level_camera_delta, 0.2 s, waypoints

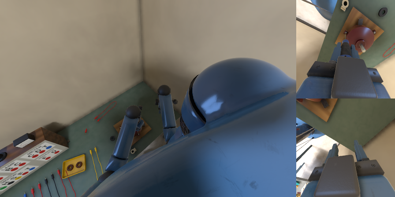R 96 751 417, 0 100 0, 4 0 100, 52. L -77 738 265, 0 100 0, -86 0 51, 30. Base. Camera 952, 0 83 56, 100 0 0

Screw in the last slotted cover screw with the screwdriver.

R500501501 L500504500500500500490 B500500500
